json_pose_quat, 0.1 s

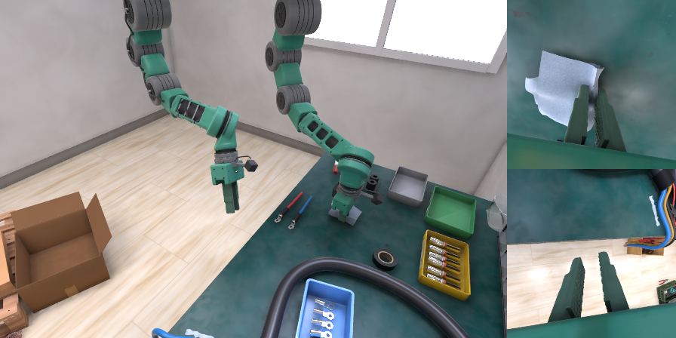R 444 59 883, 48 14 -86, 84 -34 41, 22. L 350 407 779, -13 10 -99, 77 -61 -16, 10. Base. Camera 1031 106 1439, -82 1 -57, -1 100 3
{"right": {"position": [0.444, 0.059, 0.883], "rotation": [0.086, 0.782, 0.567, 0.246], "gripper": 0.022}, "left": {"position": [0.350, 0.407, 0.779], "rotation": [0.072, -0.897, -0.434, 0.037], "gripper": 0.010}, "base": [0.000, 0.000, 0.000]}

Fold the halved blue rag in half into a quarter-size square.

{"left": {"position": [0.354, 0.404, 0.778], "rotation": [0.057, -0.898, -0.435, 0.029], "gripper": 0.026}}
